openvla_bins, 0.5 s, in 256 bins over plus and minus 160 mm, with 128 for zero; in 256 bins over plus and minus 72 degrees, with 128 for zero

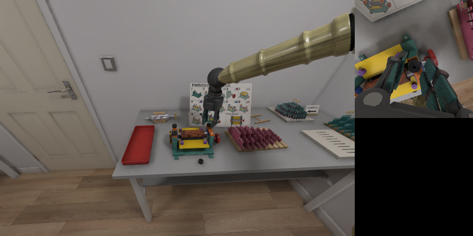R 174 20 639, 0 84 55, 79 34 -51, 38. Base. Camera 511, 0 -83 -55

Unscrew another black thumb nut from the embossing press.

128 134 131 128 128 128 86 128 128 128
